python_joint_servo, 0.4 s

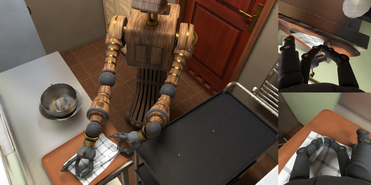R joints 68 -5 27 -17 -45 99, 939 -211 33, 79 -13 -60, -5 -99 14, 0, tips 0 -14 146, 23 88 140, 0 4 148, -23 88 140. L joints 55 -12 55 33 -84 -115, 769 -45 33, 28 -69 -67, 68 63 -37, 0, tips 0 1 142, 23 -85 143, 0 -10 150, -23 -85 143. Torso joints 641. Camera 1288 154 1180, -62 -12 -77, -19 98 0
right.servo_j([1.194, -0.082, 0.477, -0.299, -0.781, 1.728])
right.gripper.move(0.000)
right.move_thumb(0.000, -0.014, 0.146)
right.move_index(0.023, 0.088, 0.140)
right.move_middle(0.000, 0.004, 0.148)
right.move_ring(-0.023, 0.088, 0.140)
left.servo_j([0.961, -0.210, 0.958, 0.585, -1.458, -2.011])
left.gripper.move(0.000)
left.move_thumb(0.000, 0.001, 0.142)
left.move_index(0.023, -0.085, 0.143)
left.move_middle(0.000, -0.010, 0.150)
left.move_ring(-0.023, -0.085, 0.143)
torso.move(0.641)

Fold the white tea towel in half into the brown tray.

right.servo_j([1.210, -0.076, 0.497, -0.275, -0.852, 1.693])
right.move_thumb(0.000, -0.007, 0.143)
right.move_index(0.023, 0.087, 0.140)
right.move_middle(0.000, -0.006, 0.144)
left.servo_j([0.979, -0.210, 0.959, 0.624, -1.488, -2.069])
left.move_thumb(0.000, -0.019, 0.130)
left.move_middle(0.000, 0.033, 0.119)
